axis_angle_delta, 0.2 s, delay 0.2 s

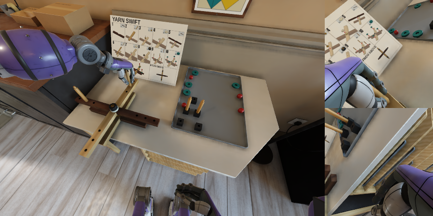R 171 -53 12, 23 96 -15, 70 -27 -66, 4, tips 15 37 125, 21 56 125, 4 56 125, -12 57 122. L 585 222 102, 1 1 -100, -82 57 0, 5, tips 15 -36 124, 25 -55 126, 6 -57 125, -10 -42 58. Base. Head 7 56. Camera 184 8 495, 55 7 -83, 12 -99 0

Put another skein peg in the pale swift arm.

right gripper: 0.4; thumb: 0.1 0.1 -0.1; index: 0.0 0.0 0.0; middle: 0.0 0.0 0.0; ring: 0.0 0.0 0.0
left position: 0.0 0.0 -0.5; gripper: 0.0; thumb: 0.0 -0.8 -0.3; index: -0.1 0.4 -0.1; middle: 0.0 0.3 -0.1; ring: 0.0 -0.1 0.0
base: 0.0 0.0 0.0
head: 0.1 0.0
